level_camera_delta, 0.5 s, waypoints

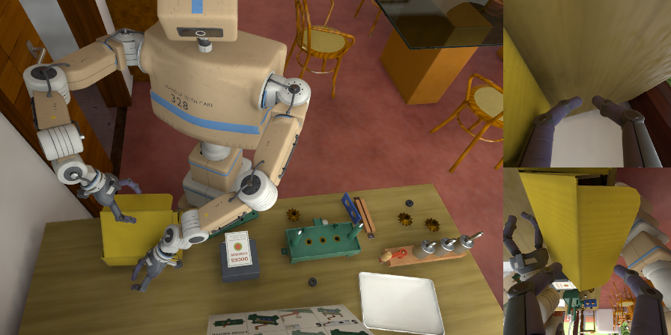R -313 848 429, 42 91 3, -5 -2 100, 80, tips 0 -47 146, 0 50 147. L -314 1002 243, -63 69 -36, 27 -24 -93, 14, tips 0 16 146, 0 -15 146. Base. Camera 1047, 4 82 56, 100 -5 0

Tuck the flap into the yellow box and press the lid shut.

R500501501502500500494t500499499i500495500 L500500500500500500501t500500500i500500501 B500500500
